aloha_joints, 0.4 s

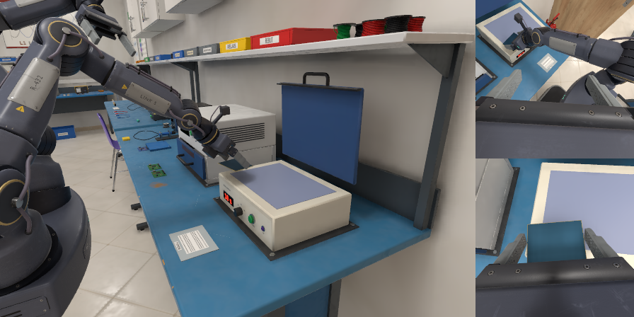R joints -63 66 -55 89 59 16 153, 614 44 962, 66 11 -74, 18 -98 1, 99. L joints -23 -18 -16 89 17 88 138, 325 202 1314, 28 -68 -68, -79 -57 24, 110. Torso joints 525. Camera 255 -719 1254, 41 85 -32, 89 -45 -3
[-0.403, -0.307, -0.278, 1.555, 0.293, 1.530, 2.404, 1.00, -1.091, 1.159, -0.964, 1.559, 1.031, 0.281, 2.666, 0.90, 0.525]

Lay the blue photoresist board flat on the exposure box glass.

[-0.403, -0.308, -0.279, 1.555, 0.293, 1.530, 2.404, 1.00, -0.914, 1.213, -1.010, 1.429, 1.039, 0.320, 2.698, 0.84, 0.525]
